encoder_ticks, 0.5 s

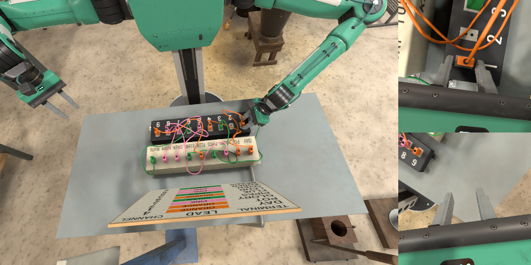R joints 103 89 -89 126 100 -86 -6, 435 -404 325, 18 19 -97, 69 -72 -1, 38. L joints 75 68 -108 121 91 -43 -46, 425 231 67, 0 -50 -86, -100 1 0, 38. Torso joints 690. Camera 818 36 818, -44 -2 -90, 9 99 -7
3217,3063,1032,3486,3187,1073,1985,38,2906,2821,822,3424,3080,1562,1527,38,690

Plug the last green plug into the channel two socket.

3217,3063,1032,3486,3187,1074,1985,38,2926,2843,833,3442,3084,1532,1544,38,690
